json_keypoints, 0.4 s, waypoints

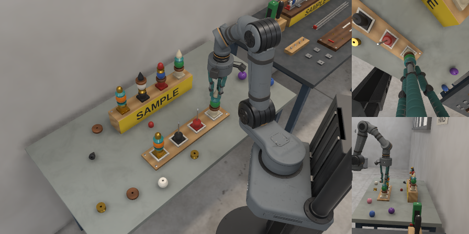R 329 -315 1002, 0 0 -100, 72 -70 0, 25. Base. Camera 276 707 2027, 14 -63 -76, -98 -22 0
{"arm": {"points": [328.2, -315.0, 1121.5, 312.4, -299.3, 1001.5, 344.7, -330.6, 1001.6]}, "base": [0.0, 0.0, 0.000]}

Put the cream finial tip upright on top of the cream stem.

{"arm": {"points": [328.4, -314.9, 1119.4, 314.4, -300.8, 999.4, 343.3, -328.8, 999.5]}}
